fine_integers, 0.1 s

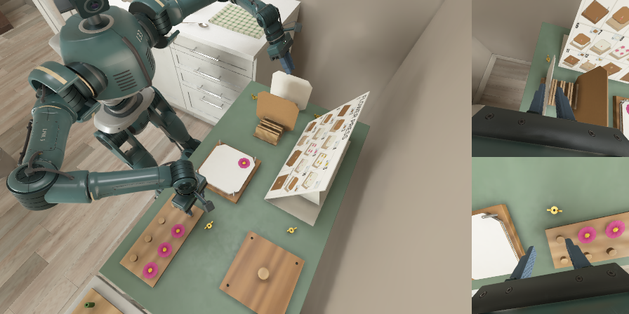R 486 -265 931, 0 0 -100, -5 -100 0, 58. L 560 352 1050, 57 -4 -82, -6 -100 0, 21. Base. Camera 739 -449 1680, -25 46 -85, 89 46 -1
48603,-26460,93141,-31368,721,26,5811,56048,35207,105023,29757,-907,9369,2051,0,0,0

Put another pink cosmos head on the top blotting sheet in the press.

47340,-31578,92341,-31407,727,79,5811,56042,35218,105002,29768,-900,9363,2051,2,-1,-1
